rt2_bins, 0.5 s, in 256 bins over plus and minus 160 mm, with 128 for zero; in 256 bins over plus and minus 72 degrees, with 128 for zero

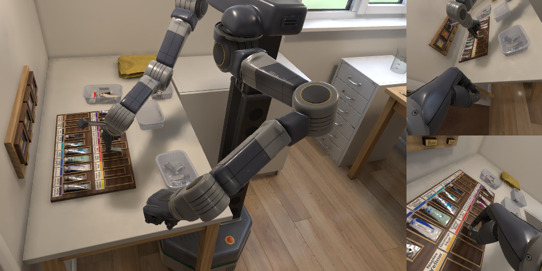R 449 77 57, 13 -1 -99, 2 -100 1, 0, tips 15 37 124, 16 59 126, 7 45 63, -10 43 56, -22 42 51. L 335 501 152, 0 0 -100, -50 87 0, 0, tips 14 -39 125, 18 -50 125, 7 -43 73, -10 -41 65, -21 -39 59. Base. Camera 451 947 804, -30 -72 -63, -95 31 9

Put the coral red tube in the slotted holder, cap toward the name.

0 127 128 127 128 128 126 255 128 128 128 128 128 128 128 128 128 128 128 128 128 128 128 128 128 128 128 128 128 254 128 128 128 128 128 128 128 128 128 128 128 128 128 128 128 128 128 128
